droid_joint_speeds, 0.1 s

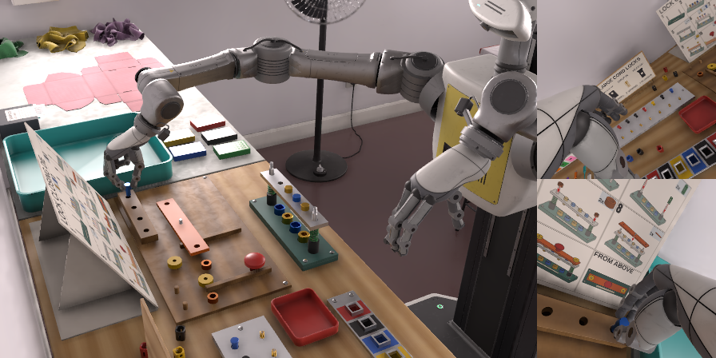R joints 79 58 -73 50 -103 56 -150, 832 -400 60, 0 1 -100, 96 -28 0, 11, tips 16 35 134, 25 61 135, 6 64 135, -11 44 64. L joints 76 93 -38 134 90 -87 63, 519 319 296, 0 0 -100, -100 0 0, 104, tips 9 10 133, 25 -112 135, 7 -113 135, -11 -113 131. Torso joints 572. Base. Camera 1088 926 882, -37 -76 -53, -90 44 0

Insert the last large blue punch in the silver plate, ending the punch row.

[0.15, 0.34, -0.06, 0.80, -0.13, 0.27, 0.54, 1.00, 0.000, 0.000, 0.000, 0.000, 0.000, 0.000, 0.000, 0.000, 0.000, 0.000, 0.002, -0.013, 0.00, -0.01, 0.00, -0.01, 0.00, -0.01, 0.00, 0.00, 0.000, 0.000, 0.000, 0.000, 0.000, 0.000, 0.000, 0.000, 0.000, 0.000, 0.000, 0.000, -0.001, 0.000, 0.000, 0.00]
